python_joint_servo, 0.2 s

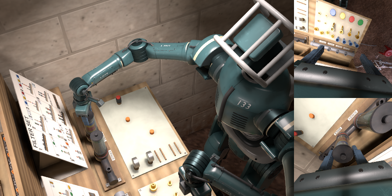R joints 70 51 -72 63 -102 86 -134, 549 -420 200, 0 1 -100, 58 82 1, 55. L joints 113 50 -94 111 109 -97 62, 406 199 413, 0 0 -100, 0 100 0, 110. Torso joints 489. Base. Camera 721 586 1530, -27 -57 -78, -88 48 -5
right.servo_j([1.224, 0.889, -1.252, 1.102, -1.778, 1.509, -2.341])
right.gripper.move(0.055)
left.servo_j([1.965, 0.866, -1.637, 1.936, 1.894, -1.698, 1.083])
left.gripper.move(0.110)
torso.move(0.489)
base.move(0.000, 0.000, 0.000)

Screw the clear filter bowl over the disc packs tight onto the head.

right.servo_j([1.209, 0.892, -1.227, 1.114, -1.794, 1.515, -1.832])
right.gripper.move(0.052)
left.servo_j([1.965, 0.866, -1.637, 1.937, 1.894, -1.698, 1.083])
